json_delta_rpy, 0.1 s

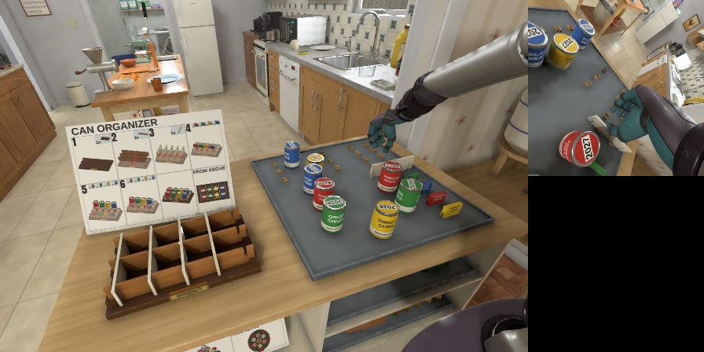R 611 -159 130, 3 -16 -99, 98 18 0, 21, tips 15 29 124, 21 65 125, 4 65 126, -13 65 121, -28 67 109. Base. Camera 32 382 528, 79 -22 -57, -30 -95 -5

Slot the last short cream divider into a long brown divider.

{"arm": {"position": {"x": 1.6, "y": -4.2, "z": -4.7}}}
